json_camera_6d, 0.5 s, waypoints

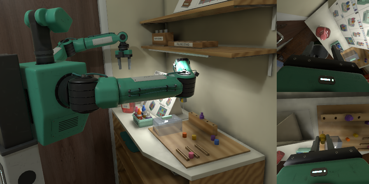R 264 45 1325, 7 97 24, 46 18 -87, 24. L -94 -171 1564, 7 97 25, 90 5 -44, 64. Base. Camera 1347, -6 -97 -25
{"right": {"position": [0.264, 0.045, 1.325], "rotation": [0.886, -0.174, 0.430, 0.458, 0.183, -0.870], "gripper": 0.024}, "left": {"position": [-0.094, -0.171, 1.564], "rotation": [0.439, -0.254, 0.862, 0.896, 0.048, -0.442], "gripper": 0.064}, "base": [0.000, 0.000, 0.000]}

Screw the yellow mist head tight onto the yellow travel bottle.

{"right": {"position": [0.137, 0.043, 1.360], "rotation": [0.444, -0.239, 0.864, 0.894, 0.048, -0.446], "gripper": 0.000}, "left": {"position": [-0.094, -0.170, 1.566], "rotation": [0.439, -0.254, 0.862, 0.896, 0.048, -0.442], "gripper": 0.064}, "base": [0.000, 0.000, 0.000]}
